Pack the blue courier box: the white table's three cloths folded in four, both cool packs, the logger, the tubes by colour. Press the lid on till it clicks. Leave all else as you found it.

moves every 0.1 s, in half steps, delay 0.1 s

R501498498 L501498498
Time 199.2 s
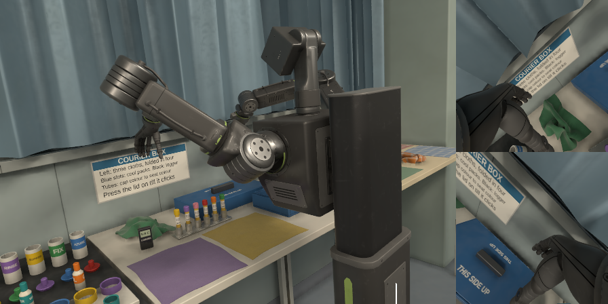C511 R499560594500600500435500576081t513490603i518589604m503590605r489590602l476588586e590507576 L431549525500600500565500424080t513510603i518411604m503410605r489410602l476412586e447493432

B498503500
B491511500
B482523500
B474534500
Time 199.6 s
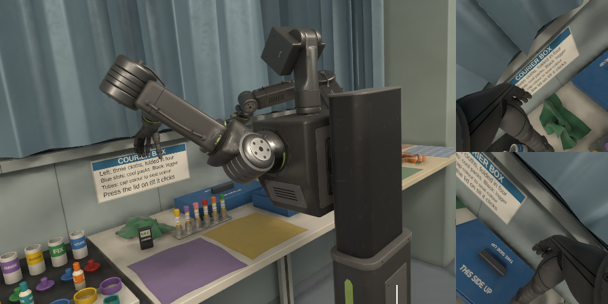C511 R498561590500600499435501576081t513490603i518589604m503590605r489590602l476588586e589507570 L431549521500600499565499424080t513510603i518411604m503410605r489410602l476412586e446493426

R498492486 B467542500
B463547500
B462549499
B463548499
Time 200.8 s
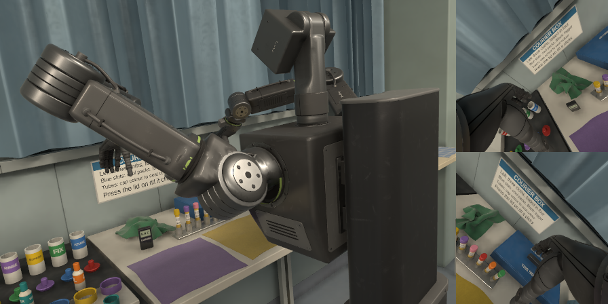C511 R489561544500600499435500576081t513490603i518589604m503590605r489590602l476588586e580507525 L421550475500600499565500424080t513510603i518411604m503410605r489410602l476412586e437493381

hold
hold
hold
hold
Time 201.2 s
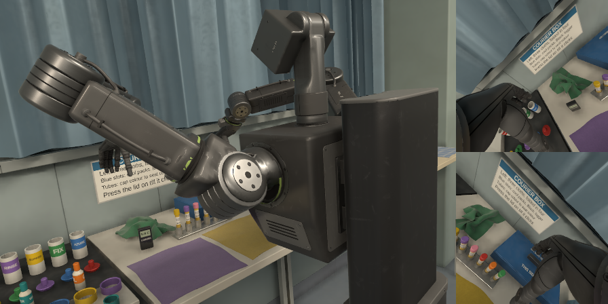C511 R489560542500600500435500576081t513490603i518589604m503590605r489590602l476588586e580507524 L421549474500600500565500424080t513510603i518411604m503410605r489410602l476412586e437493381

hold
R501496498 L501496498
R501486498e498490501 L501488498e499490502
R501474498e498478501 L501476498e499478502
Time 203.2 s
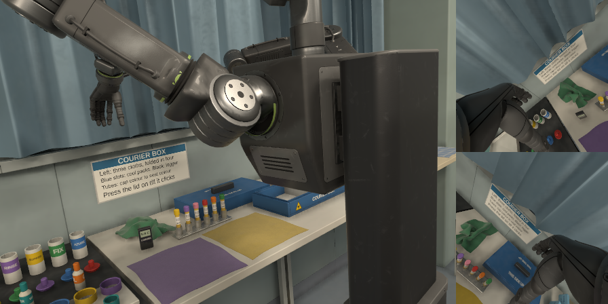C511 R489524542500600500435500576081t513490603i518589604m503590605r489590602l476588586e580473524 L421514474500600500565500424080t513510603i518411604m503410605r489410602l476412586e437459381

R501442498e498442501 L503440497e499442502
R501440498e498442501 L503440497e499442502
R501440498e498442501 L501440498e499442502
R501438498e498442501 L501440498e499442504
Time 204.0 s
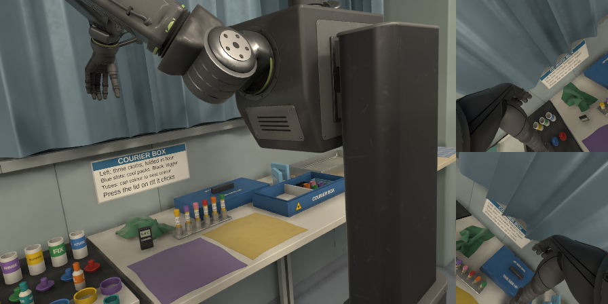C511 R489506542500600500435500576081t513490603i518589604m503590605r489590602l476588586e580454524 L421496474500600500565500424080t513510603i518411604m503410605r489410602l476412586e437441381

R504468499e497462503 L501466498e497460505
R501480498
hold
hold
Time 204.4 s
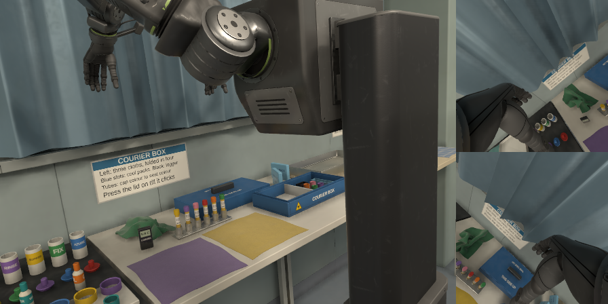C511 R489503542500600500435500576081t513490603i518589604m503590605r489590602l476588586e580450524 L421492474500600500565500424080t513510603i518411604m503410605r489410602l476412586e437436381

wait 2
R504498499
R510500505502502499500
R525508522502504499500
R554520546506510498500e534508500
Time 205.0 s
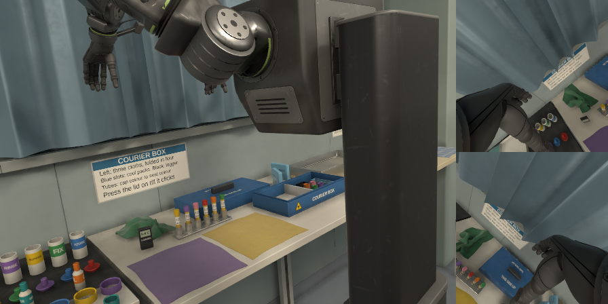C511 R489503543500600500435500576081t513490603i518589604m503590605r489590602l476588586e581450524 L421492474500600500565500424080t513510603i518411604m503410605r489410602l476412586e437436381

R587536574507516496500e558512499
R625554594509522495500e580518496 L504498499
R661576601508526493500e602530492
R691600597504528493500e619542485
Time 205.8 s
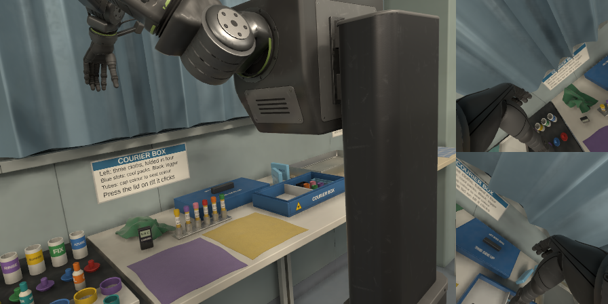C511 R534527567504600503455500589081t513490603i518589604m503590605r489590602l476588586e615463519 L421492474500600500565500424080t513510603i518411604m503410605r489410602l476412586e437436381

R566610463496506547500e610640443
R530622453497500539500e578660449
R502638451501492518500e541674462
R473648446506484500500e503676476
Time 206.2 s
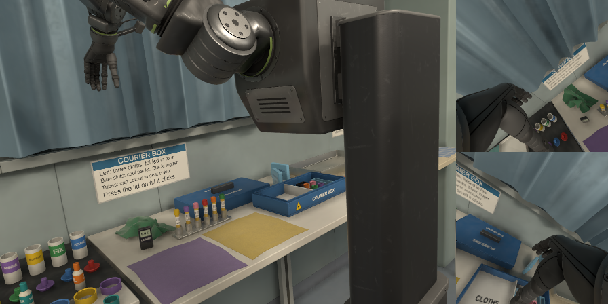C511 R546545564483599501459492591081t513490603i518589604m503590605r489590602l476588586e630487511 L422492474500600500565500424080t513510603i518411604m503410605r489410602l476412586e437436381

R434640434510474491500e469674488
R395620423514466490500e439662500
R372592418516462491500e423638507
R365564420519462492500e414610512
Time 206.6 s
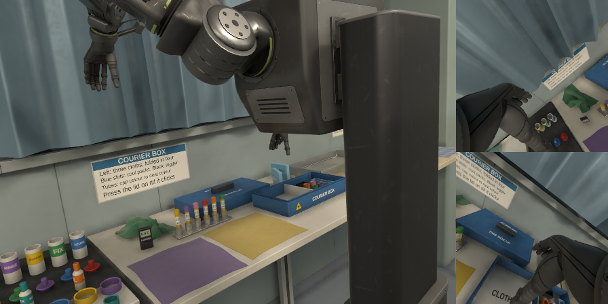C511 R537567555486599504447489584081t513490603i518589604m503590605r489590602l476588586e624512510 L421492474500600500565500424080t513510603i518411604m503410605r489410602l476412586e437436381

R375540427517464495500e418584512
R396522440515470495500e429560513
R428510455512478498500e449538509
R458504473
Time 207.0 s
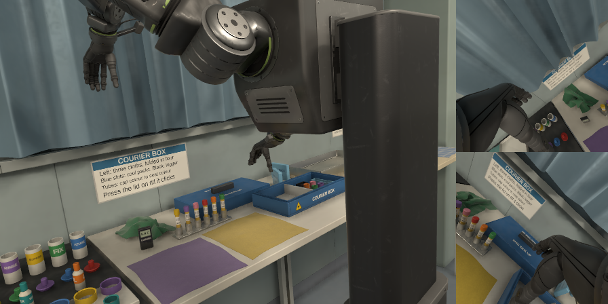C511 R518574544488599510432484572081t513490603i518589604m503590605r489590602l476588586e612523512 L421492474500600500565500424080t513510603i518411604m503410605r489410602l476412586e437436381

hold
R494500494500496500500
R501498496500498500500
R501498498
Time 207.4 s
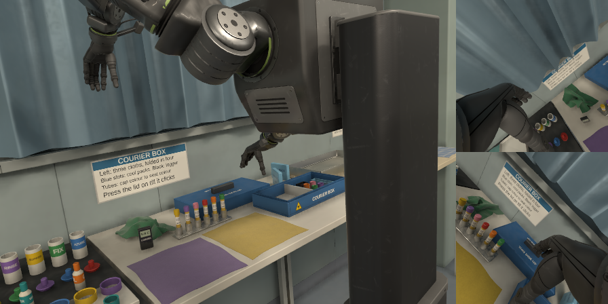C511 R514574542488598512429483569081t513490603i518589604m503590605r489590602l476588586e611524512 L421492474500600500565500424080t513510603i518411604m503410605r489410602l476412586e437436381

hold
hold
hold
hold
R503498497
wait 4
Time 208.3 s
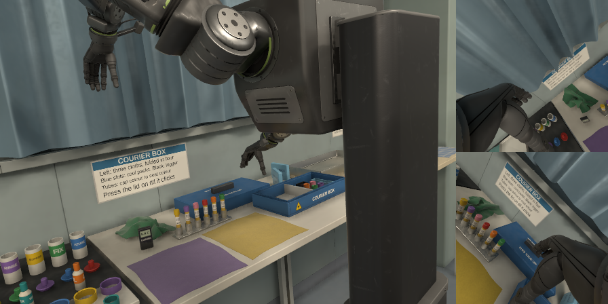C511 R514574542488598512429483569081t513490603i518589604m503590605r489590602l476588586e611524512 L421492474500600500565500424080t513510603i518411604m503410605r489410602l476412586e437436381

L498500494
L482502481501496502500
L457510457502490506500
L427520426503484510500
L405536393504480511500
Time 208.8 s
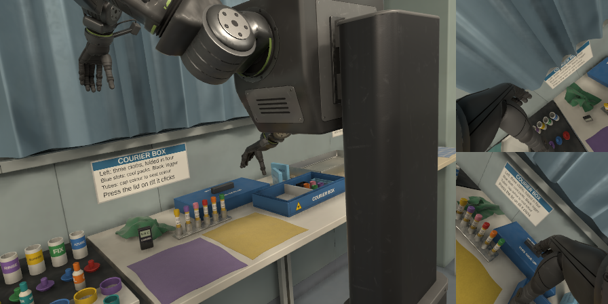C511 R514574542488598512429483569081t513490603i518589604m503590605r489590602l476588586e611524512 L416493469498600500568502427080t513510603i518411604m503410605r489410602l476412586e436438376

L393558368505476509500e488564391
L399584353507476508500e489588376
L416610354510478505500e491614375
L446632377515484502500e492646379
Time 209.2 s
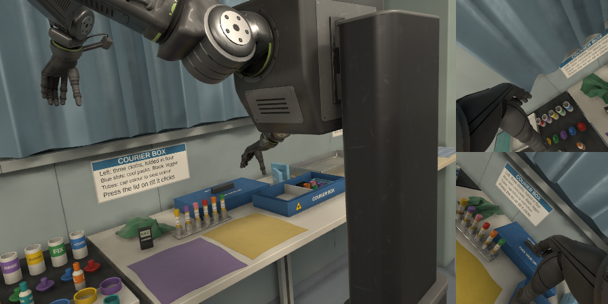C511 R514574542488598512429483569081t513490603i518589604m503590605r489590602l476588586e611524512 L399504448493600504577508436080t513510603i518411604m503410605r489410602l476412586e434450358

L481646416522494497500e494672399
L517648468530504495500e498696423
Re498500501 L553640523536514495500e498710461
L584624575539522498500e499716498
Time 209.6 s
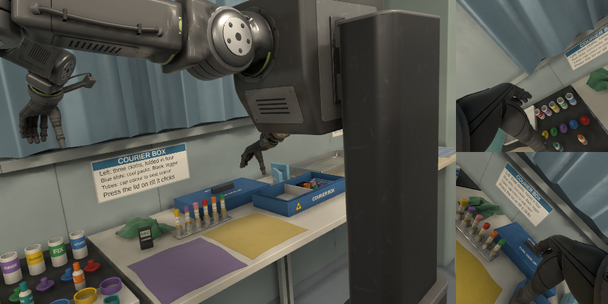C511 R514574542488598512429483569081t513490603i518589604m503590605r489590602l476588586e611524512 L398526439495598518578515439080t513510603i518411604m503410605r489410602l476412586e434479343

L609612611537530503500e502714539
L626602633528534508500e505704570
L637594640517538514500e507682598
L641586635504538520500e510652614
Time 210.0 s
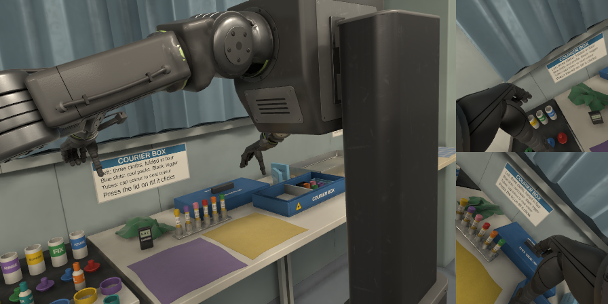C511 R514574542488598512429483569081t513490603i518589604m503590605r489590602l476588586e611524512 L415544458496594534566527430080t513510603i518411604m503410605r489410602l476412586e434511351

L637574621496536526500e511622618
L623560602492532528500e511592610
L604544581492528528500e510566595
R501498498 L580528557492522521500e510544572
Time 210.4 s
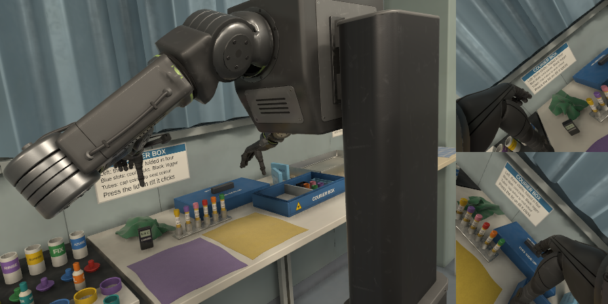C511 R514574542488598512429483569081t513490603i518589604m503590605r489590602l476588586e611524512 L434555475489594532549533419080t513510603i518411604m503410605r489410602l476412586e436527368

L553516536496514516500e506526548
L528508517499508509500e504512526
hold
L504500499
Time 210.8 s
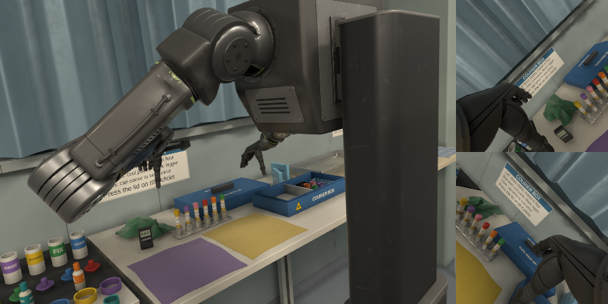C511 R514574542488598512429483569081t513490603i518589604m503590605r489590602l476588586e611524512 L440557480485594531541534416080t513510603i518411604m503410605r489410602l476412586e436531374

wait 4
L501498498
hold
L501498496
hold
L501498498
hold
hold
R501500498t500501500i500499500r500499500 L512504505498498499500t500499500i500501500r500501500
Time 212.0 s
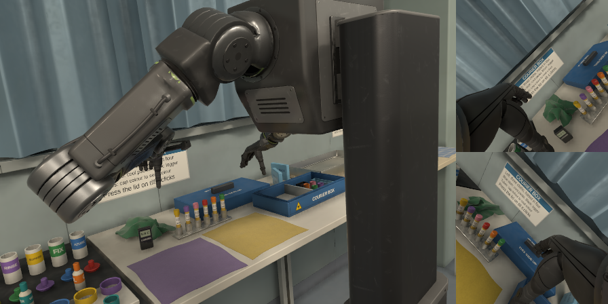C511 R514574542488598512429483569081t513490603i518589604m503590605r489590602l476588586e611524512 L440557480485594531541534415080t513510603i518411604m503410605r489410602l476412586e436531373

R501504498t500502501i500498501m500497500r500497500l500498501 L523510514t500498501i500502501m500503500r500503500l500502501
R501510498t500507502i500496501m500496500 L540520528495496497500t500493502i500504501m500504500
R500516500t500504501i500496501m500498500r500498500 L554532540493496496500t500496501i500504501m500502500r500502500
R500524500498500499500t500504501i500498501r500497500l500498501 L565542549490494495500t500496501i500502501r500503500l500502501
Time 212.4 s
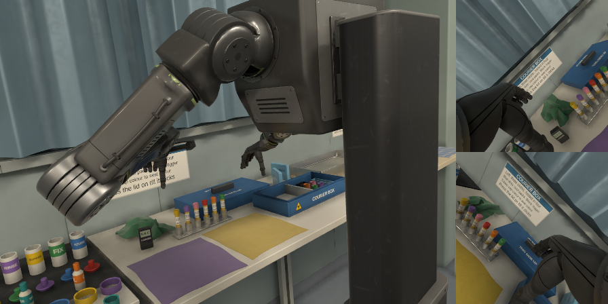C511 R514575542488598512429483569078t513495605i518585605m503587605r490587602l476586587e611525512 L445559483486595529543532415078t513505605i518415605m503414605r490413602l476414587e439535379

R500528500t500509501i500496501m500498500r500495500l500496502 L571550556490492495500t500491501i500504501m500502500r500505500l500504502
R499534498497502497500t500502500i500497500m500495500l500499501 L573556555488492495500t500498500i500503500m500505500l500501501
R499536498497502497500t500508501i500496501m500497500r500496500l500497502 L571560554488492495500t500492501i500504501m500503500r500504500l500503502
R499540498497502497500t500497499i500501499r500498500l500502499 L566562551488494495500t500503499i500499499m500502500r500502500l500498499
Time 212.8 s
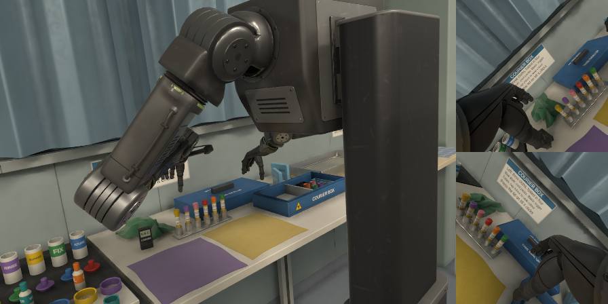C511 R514580542489599510429485569069t513500605i518581606m503583605r490582602l476583588e609527511 L456568492487597522547525415069t513500605i518419606m503417605r490418602l476417588e447543391

R499542498497502497500t500500499i500498499m500495500r500495500l500498501 L561566548489494493500t500500499i500502499m500505500r500505500l500502501e550528568
R499546498497502497500t500499499l501496502 L556568546489494493500t500501499l501504502e546524563
R499548498496502495500t500503500i500497500m500495500r500495500 L553572542489494493500t500498500i500503500m500505500r500505500
R498550501496500495500t500504500i500495500m500495500l500496502 L548572540489496493500t500496500i500505500m500505500l500504502
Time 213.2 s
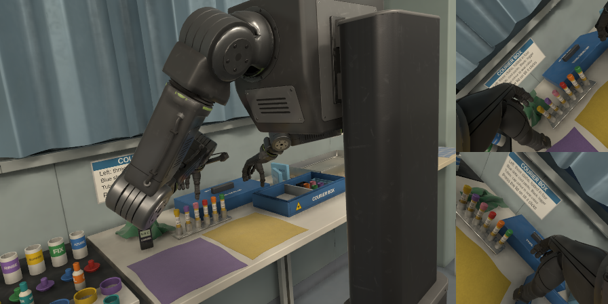C511 R514588542491599509430488570065t513501605i518579605m503578605r490576602l477580590e607530510 L465579499490598516551518416065t513499605i518421605m504422605r490423602l477420590e455548402

R498550499496500495500t500504500i500495500m500495500r500495500l500496502 L545574537489496493500i500505500m500505500r500505500l500504502
R498554501494500495500t500503500i500496500m500495500l500496501 L540578536489496493500t500497500i500504500m500505500l500504501
R498560499494502495500t500503500i500495500m500495500r500495500l500495501 L534584536489496493500t500497500i500505500m500505500r500505500l500505501
R498564501494502494500t500503500i500495500m500495500l500496500 L528588535489496493500t500497500i500505500m500504500l500504500
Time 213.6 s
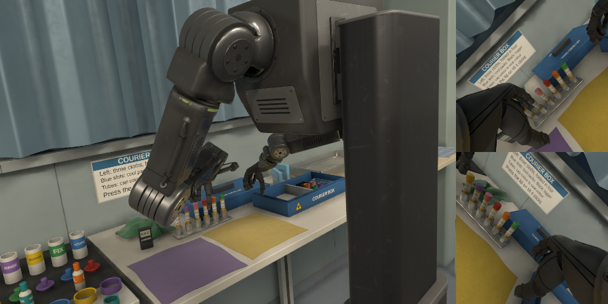C511 R514596542494600506430491571054t513505605i518572605m503572605r490571602l477572593e604534508 L471591505494599509553511416054t513495605i518427605m504428605r490429602l477428593e462550409

R496570501494502494500t500503500i500495500m500495500r500496500l499499499 L523592535489496493500t500497500i500505500m500505500r500504500l500501499
R497572503493502492500t500503500i500496500l499501499 L518592532489496493500t500497500i500504500l499499499e542494556
R494570502493502492500t500504500i500497500m500497500r500497500l499502498 L513590529489498493500t500496500i500504500m500503500r500503500l499498498
R496558499494502494500i500498500 L508574525492498494500i500502500
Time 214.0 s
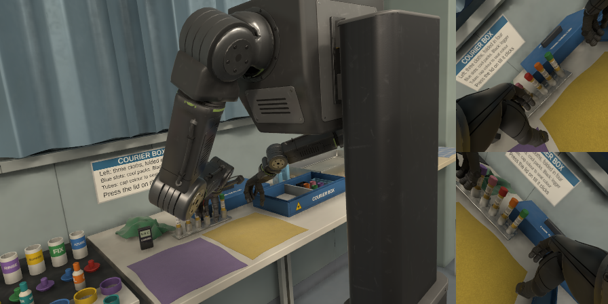C511 R513608543498600502430497572045t513509605i517567605m504567605r490567602l477569593e599538507 L475606511498600503555504417045t513491605i517433605m504433605r490433602l477431593e469550417

R498544499494502495500t500501500 L505558515494498495500t500496500
R499528498t500509499i500494499m500497499l500499499 L502534508497498497500t500492499i500505499m500503499l500501499
Rt500502500i500499500m499500500l500498500 Lt501485498i500508499m500505499l500502500
Rt500506499i500498500m500499500 Lt500498500i501500500m499500500
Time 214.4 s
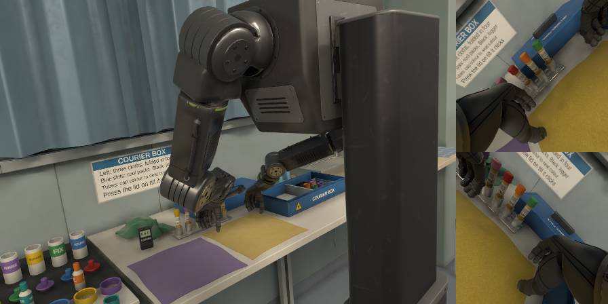C511 R513613543500600499431500572036t513515604i517563605m503564605r490566602l477569591e596540506 L476613513500600500556500417032t513482604i517439605m504437605r490434602l477431591e473549422

Rt500498500i500503500m500501500 Lt499505501i500496501m500498501
Ri500502500m500501500
hold
hold
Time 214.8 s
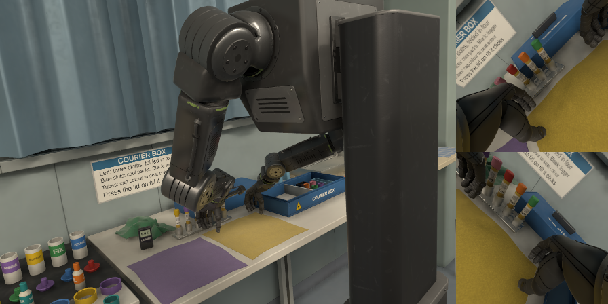C511 R513614543500600499431500572040t513513604i517566605m503566605r490566602l477568592e596540506 L476614513500600500556500417039t512487605i517435606m504435605r490434602l477432592e473549422

R499500498 L499500498
R499502498 L499502498
R499504498 L499504498
R499506498 L499506498
R501506498 L499506498
R501506496 L501506498
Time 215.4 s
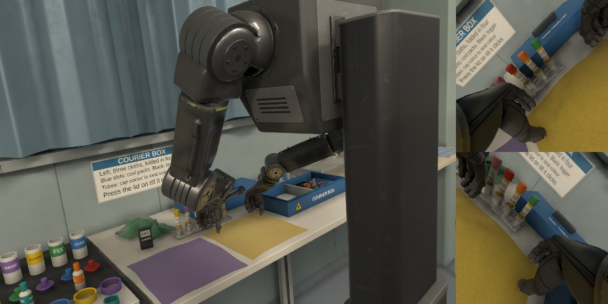C511 R513615543500600499431500572040t513513604i517566605m503566605r490566602l477568592e595540506 L475614513500600500556500417039t512487605i517435606m504435605r490434602l477432592e474549422

R501506496 L501506496
R499506496 L501506496
R499508498 L499506496
R499508498 L499506498
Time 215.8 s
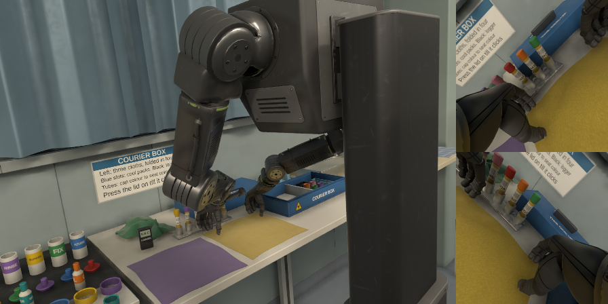C511 R513616543500600499431500572040t513513604i517566605m503566605r490566602l477568592e595541505 L476616513500600500556500417039t512487605i517435606m504435605r490434602l477432592e474549422

R499508498 L499506498
R499506498t500501500i500498500m500498500r500498500l500498500 L501506498t500499500i500501500m500501500r500502500l500502500
R501508496t500508499i500497500r500494500l500494500 L501506498
R503506495t501517497i500492499m500497500 L503506495t500497500i500503500m500503500r500502500l500503500
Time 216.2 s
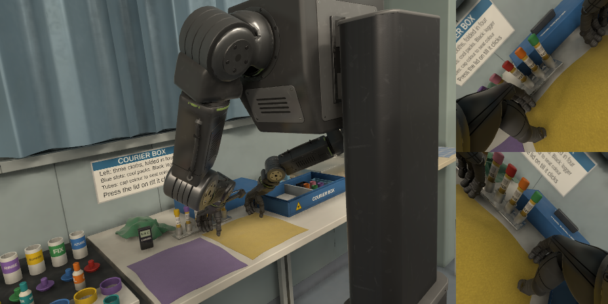C511 R513617543499600500431500572039t513513604i517565605m503565605r490565602l477567592e594541505 L476617513500600500556500417038t512486605i517435606m504435605r490435602l477433592e475549423

R505504494t502528492i500486497m500493498r500496500l500496500 L503508495t501491498i500505499m500502499r500506500l500506500
R506504494t503530489i500482496m501490498r500496500l500496500 L502506493t502481496i500510498m500505499r500507500l500506500
R506504494t499488503i500503501m500499501r500501500l500501500 L502506493t503472491i500514496m500507498l500505500
R505502494t498480507i500509503m500502503r499500500l501500500 L501504491t503472489i500516496m500509498r500503500l500503500
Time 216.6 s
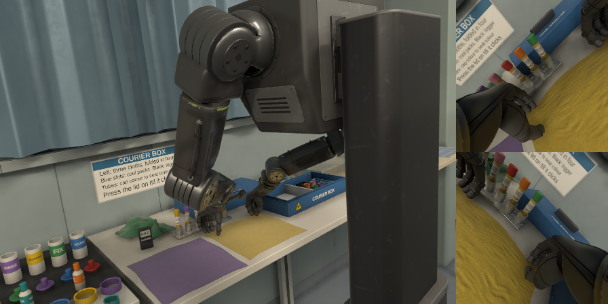C511 R513617543499600500431500572000t515542597i517550603m504556603r490559602l477560592e595541505 L476617513500600500556500417020t513474603i518443604m504440604r490441602l477439592e475549423

R506504492i500511503m500504503r500501500 L501502491t502483493m500507499r500504500l500504500
Rt499493502i500508503m500502503r500498500l500498500 L501500491t500496499i500505499r500505500l500505500
R505506494 L502502493t499501502i499504500m500502501r500505500l500505500
R505506494499500498500t500499501i500502501m500498501r500497500l500498500 L502504493t499503502r500504500l500504500
